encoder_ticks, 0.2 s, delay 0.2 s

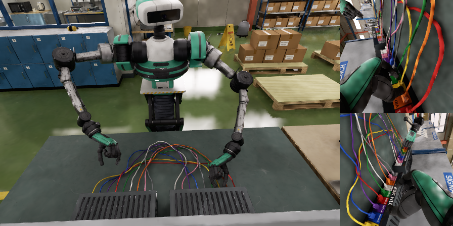R joints 111 60 -140 99 -11 13 42, 538 -237 145, 64 0 -77, 1 100 1, 32, tips 15 14 124, 15 79 125, 6 44 74, -10 40 66, -21 39 60. L joints 50 51 -75 72 -34 20 27, 607 245 48, 81 0 -59, 1 100 1, 13, tips 15 -28 124, 15 -67 125, 7 -44 74, -10 -41 65, -22 -40 59. Torso joints 338. Base. Camera 1079 38 795, -81 0 -59, 2 100 -3
3306,2736,454,3176,1921,2199,2526,32,15,14,124,15,79,125,6,44,74,-10,40,66,-21,39,60,2613,2631,1200,2866,1661,2272,2358,13,15,-28,124,15,-67,125,7,-44,74,-10,-41,65,-22,-40,59,338,0,0,2048

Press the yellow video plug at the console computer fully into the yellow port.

3305,2736,455,3175,1922,2199,2526,32,15,14,124,15,80,125,6,44,74,-10,40,66,-21,39,59,2641,2670,1170,2926,1648,2252,2401,12,15,-27,124,15,-66,126,6,-44,74,-10,-40,66,-21,-39,59,338,0,0,2048
